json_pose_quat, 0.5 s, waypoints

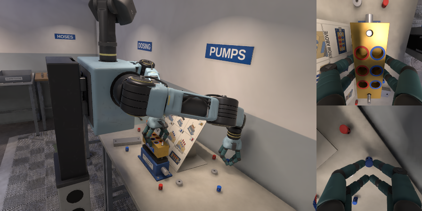R 583 -194 858, 0 0 -100, 77 -64 0, 13, tips 19 -15 131, 19 15 131, -19 7 128, -19 -7 128. L 271 -4 943, 0 1 -100, -100 1 0, 49, tips 18 33 131, 19 -32 131, -19 -32 131, -19 33 131. Base. Camera -144 -723 1410, 48 82 -32, 87 -49 5
{"right": {"position": [0.583, -0.194, 0.858], "rotation": [0.002, -0.905, -0.425, 0.000], "gripper": 0.013, "thumb": [0.019, -0.015, 0.131], "index": [0.019, 0.015, 0.131], "middle": [-0.019, 0.007, 0.128], "ring": [-0.019, -0.007, 0.128]}, "left": {"position": [0.271, -0.004, 0.943], "rotation": [0.004, -0.705, 0.710, 0.003], "gripper": 0.049, "thumb": [0.018, 0.033, 0.131], "index": [0.019, -0.032, 0.131], "middle": [-0.019, -0.032, 0.131], "ring": [-0.019, 0.033, 0.131]}, "base": [0.000, 0.000, 0.000]}

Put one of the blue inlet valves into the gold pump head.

{"right": {"gripper": 0.000, "thumb": [0.019, -0.009, 0.129], "index": [0.019, 0.006, 0.128], "middle": [-0.019, 0.008, 0.128], "ring": [-0.019, -0.008, 0.128]}, "left": {"position": [0.271, -0.004, 0.927], "rotation": [0.004, -0.705, 0.709, 0.003], "gripper": 0.034, "thumb": [0.018, 0.006, 0.124], "index": [0.017, 0.010, 0.112], "middle": [-0.021, 0.010, 0.112], "ring": [-0.021, -0.009, 0.113]}}
